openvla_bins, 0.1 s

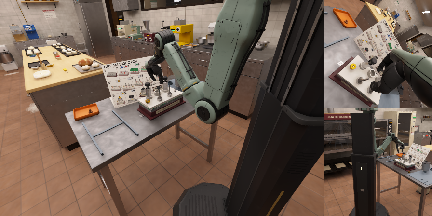R -27 -158 861, 25 71 66, -66 -38 65, 25, tips 20 25 149, 20 85 150, 8 52 90, -13 49 79. Base. Camera 535, -6 -85 -53

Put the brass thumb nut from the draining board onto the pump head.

141 123 134 124 129 135 48 128 130 128 128 125 128 128 128 128 128 128 128 128 128 128
